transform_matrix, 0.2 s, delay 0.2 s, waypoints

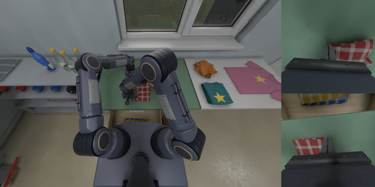R 379 66 785, 5 -10 -99, 0 100 -10, 2. L 582 66 785, -5 -10 -99, 0 -99 10, 2. Base. Head 0 60. Camera 40 1 1481, 50 0 -87, 0 -100 0
right matrix: -0.999 0.004 0.052 0.379 -0.001 0.995 -0.100 0.066 -0.052 -0.100 -0.994 0.785; gripper: 0.002
left matrix: 0.999 0.002 -0.055 0.582 -0.004 -0.995 -0.102 0.066 -0.054 0.102 -0.993 0.785; gripper: 0.002
base: 0.000 0.000 0.000
head: 0.000 1.050

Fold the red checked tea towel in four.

right matrix: -0.999 0.004 0.053 0.378 0.000 0.996 -0.091 0.067 -0.053 -0.091 -0.994 0.783; gripper: 0.001
left matrix: 0.999 0.001 -0.054 0.582 -0.005 -0.995 -0.101 0.067 -0.054 0.101 -0.993 0.783; gripper: 0.000
base: -0.001 0.000 0.000
head: 0.000 1.046
